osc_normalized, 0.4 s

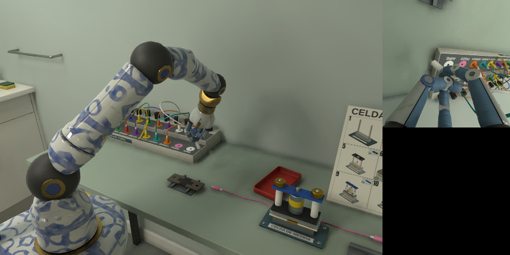R 604 -26 109, 12 40 -91, 25 87 42, 8, tips 0 21 118, 7 -3 142, -7 -3 142. Base. Camera -259 -603 626, 75 52 -41, 55 -83 -5

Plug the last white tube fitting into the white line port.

[0.146, 0.208, 0.022, 0.517, -0.206, -0.307, 0.87, 0.000, 0.000, 0.000, 0.000, 0.000, 0.000, 0.000, 0.000, 0.000, 0.000, 0.000, 0.000]
